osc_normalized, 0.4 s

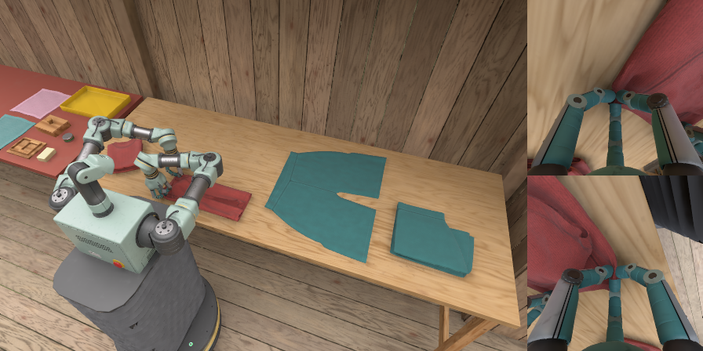R 353 78 17, 7 0 -100, -50 87 -4, 2, tips 0 -11 144, 7 4 142, -7 3 142. L 494 77 14, -2 -1 -100, -50 -87 2, 2, tips 0 10 143, 8 -4 143, -8 -4 143. Base. Camera -393 -761 1226, 62 26 -74, 36 -93 -3

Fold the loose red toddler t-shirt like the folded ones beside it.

[0.005, -0.030, 0.109, 0.017, -0.004, 0.000, 0.75, 0.000, 0.000, 0.000, 0.000, 0.000, 0.000, 0.000, 0.000, 0.000, 0.004, -0.032, 0.124, 0.028, 0.038, 0.000, 0.72, 0.000, 0.000, 0.000, 0.000, 0.000, 0.000, 0.000, 0.000, 0.000, 0.000, 0.000, 0.000]
